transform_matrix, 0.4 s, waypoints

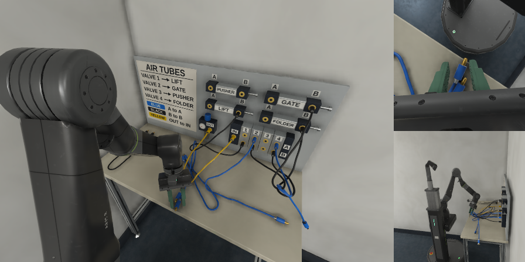R 84 -346 829, -25 32 -91, 79 62 0, 32. Base. Head -63 37. Camera -131 -79 1417, 36 -71 -60, -89 -45 0
matrix: -0.566 0.785 -0.250 0.084 0.717 0.619 0.320 -0.346 0.406 0.002 -0.914 0.829; gripper: 0.032
base: 0.000 0.000 0.000
head: -1.101 0.648

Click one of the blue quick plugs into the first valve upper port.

matrix: -0.567 0.785 -0.251 0.080 0.717 0.620 0.318 -0.347 0.405 0.000 -0.914 0.815
head: -1.098 0.648
